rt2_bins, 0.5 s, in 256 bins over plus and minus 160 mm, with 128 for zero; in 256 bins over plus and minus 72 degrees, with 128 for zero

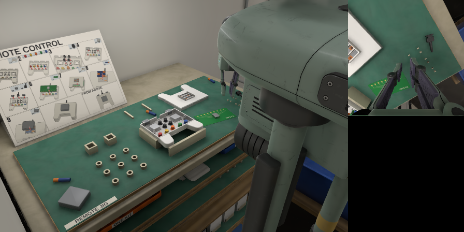R 613 -240 66, 0 1 -100, -51 -86 -1, 19. Base. Camera -83 432 551, 72 -44 -53, -53 -85 -1

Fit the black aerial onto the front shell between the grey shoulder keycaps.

0 125 73 119 128 129 153 215 128 128 128
